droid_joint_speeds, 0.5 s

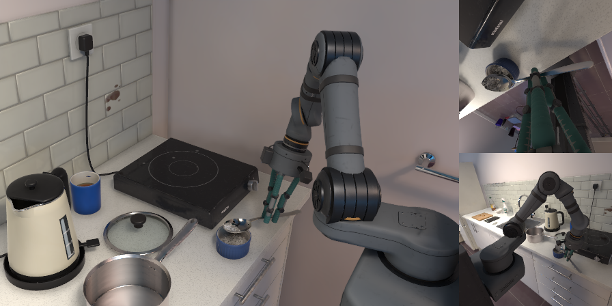R joints -14 69 37 116 10 45 -88, 432 -163 64, 10 26 -96, 6 -96 -26, 18. Torso joints 863. Base. Camera 62 837 842, 39 -78 -49, -87 -49 8

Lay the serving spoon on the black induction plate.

[0.05, -0.15, -0.29, -0.07, -0.24, 0.31, -0.02, 1.00, 0.000, 0.000, 0.000, 0.000]
